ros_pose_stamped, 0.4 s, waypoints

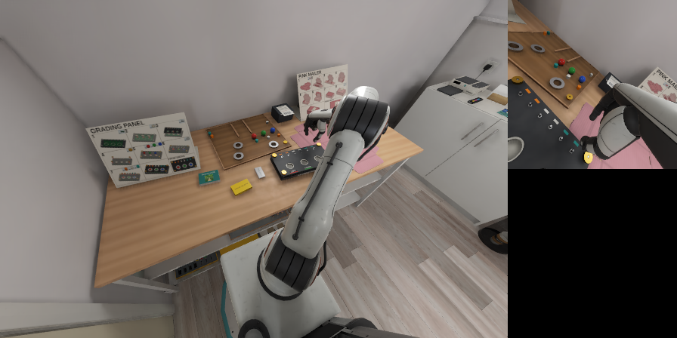R 570 -471 101, 1 2 -100, 99 16 1, 24, tips 21 35 177, 22 98 178, 9 61 105, -14 57 94, -30 55 84. Base. Camera 11 124 732, 58 -25 -78, -40 -92 0
pose: {position: {x: 0.5697, y: -0.4709, z: 0.1015}, orientation: {x: -0.648, y: -0.762, z: -0.010, w: 0.003}}
gripper: {position: 0.0241}
thumb: {thumb_x: 0.0210, thumb_y: 0.0345, thumb_z: 0.1771}
index: {index_x: 0.0218, index_y: 0.0983, index_z: 0.1784}
middle: {middle_x: 0.0086, middle_y: 0.0615, middle_z: 0.1053}
ring: {ring_x: -0.0141, ring_y: 0.0568, ring_z: 0.0939}
little: {little_x: -0.0302, little_y: 0.0552, little_z: 0.0842}
base: {forward: 0.0000, left: 0.0000, turn_left: 0.000}

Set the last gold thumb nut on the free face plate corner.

pose: {position: {x: 0.6329, y: -0.3920, z: 0.0956}, orientation: {x: -0.792, y: -0.611, z: -0.016, w: -0.015}}
gripper: {position: 0.0227}
thumb: {thumb_x: 0.0214, thumb_y: 0.0350, thumb_z: 0.1765}
index: {index_x: 0.0216, index_y: 0.0969, index_z: 0.1781}
middle: {middle_x: 0.0085, middle_y: 0.0616, middle_z: 0.1056}
ring: {ring_x: -0.0142, ring_y: 0.0575, ring_z: 0.0931}
little: {little_x: -0.0297, little_y: 0.0553, little_z: 0.0842}
base: {forward: 0.0001, left: 0.0000, turn_left: 0.000}
